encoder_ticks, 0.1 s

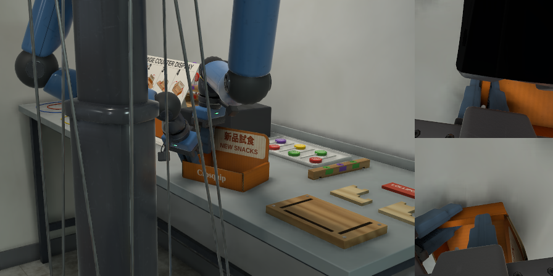R joints -44 8 86 5 -92 -41, 366 87 65, -2 9 -100, 100 -8 -3, 0. L joints -46 -28 106 -28 -57 51, 315 98 26, 55 0 -84, -9 -99 -6, 13. Torso joints 790. Base. Camera -890 -683 468, 83 50 -25, 52 -85 0
1546,2139,3030,2101,1004,1582,0,1522,1727,3252,1725,1402,2633,13,790,0,0,2048

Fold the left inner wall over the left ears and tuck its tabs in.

1549,2144,2995,2102,1031,1578,0,1523,1731,3249,1723,1395,2629,9,789,0,0,2048
